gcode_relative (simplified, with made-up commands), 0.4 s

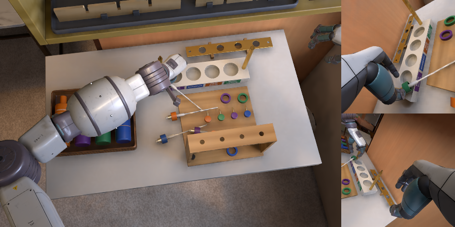R 739 -469 270, 24 21 -95, 70 64 32, 50, tips 21 23 153, 30 93 155, 6 93 154. L 791 16 105, 17 16 -97, -72 70 -1, 21, tips 21 -29 153, 22 -87 154, 8 -54 93. Base. Camera 263 77 1195, 33 -4 -94, -13 -99 0

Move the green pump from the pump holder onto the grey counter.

T1 G91 G1 X0.2 Y-2.4 Z-0.5 A0.0 B0.0 C0.0 S50.2
T2 G91 G1 X1.1 Y-1.2 Z-0.7 A0.5 B0.1 C0.0 S24.2
